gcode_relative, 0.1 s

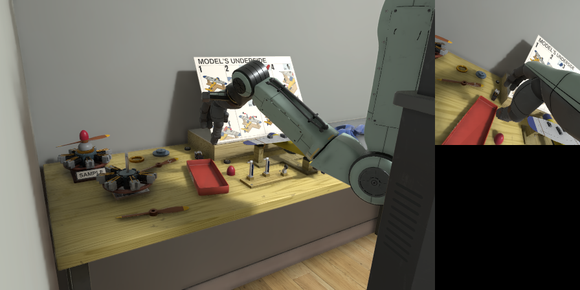R 499 236 932, 32 10 -94, 94 7 32, 62, tips 19 15 149, 31 97 150, 8 97 150, -14 48 79. Camera -414 446 1196, 92 -23 -31, -24 -97 2

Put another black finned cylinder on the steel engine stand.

G91 G1 X6.5 Y-23.3 Z2.7 A-1.0 B-0.3 C0.2 S62.6
